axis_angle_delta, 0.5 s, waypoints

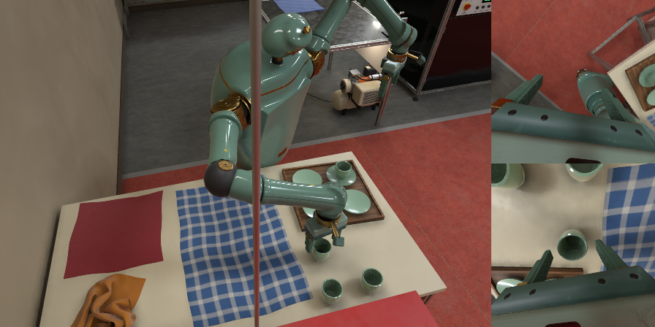R 519 -311 869, 1 1 -100, -46 -89 -1, 82. L 390 372 1031, 1 0 -100, 0 -100 0, 110. Base. Camera 734 -900 1774, -47 55 -69, 77 64 -2

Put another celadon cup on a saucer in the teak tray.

right position: 0.0 0.1 -2.7; rotation: -0.65 0.07 0.75 0.6
left position: 0.0 0.0 0.0
base: 0.0 0.0 0.0
